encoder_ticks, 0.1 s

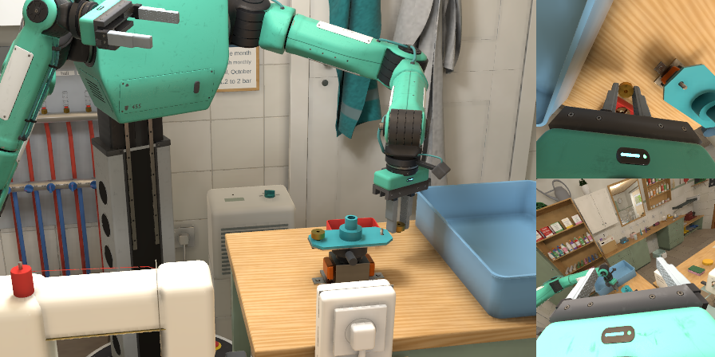R joints 42 34 -3 141 -118 73 28, 500 -166 504, 73 68 -7, 67 -72 -17, 110. L joints 69 45 -79 89 -104 85 46, 636 281 81, 1 -1 -100, 5 -100 1, 26. Torso joints 744. Base. Camera 1683 -671 733, -79 48 -37, 52 85 0
2526,2432,2017,3651,701,2883,2367,110,2836,2564,1151,3064,862,3016,2569,26,744,0,0,2048

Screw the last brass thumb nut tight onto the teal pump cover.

2528,2432,2017,3651,702,2884,2368,110,2844,2554,1166,3064,863,3043,2822,0,743,0,0,2048
